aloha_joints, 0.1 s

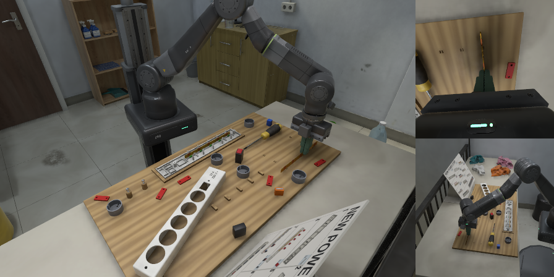R joints -34 57 61 0 61 -65, 617 301 36, 0 0 -100, 99 17 0, 1. Torso joints 424. Base. Camera 1012 -305 556, -71 41 -58, 52 86 -3
[-0.600, 1.004, 1.069, -0.004, 1.067, -1.139, 0.01, 0.424, 0.000, 0.000, 0.000]

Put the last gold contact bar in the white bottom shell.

[-0.598, 0.961, 1.074, -0.003, 1.105, -1.140, 0.00, 0.424, 0.000, 0.000, 0.000]
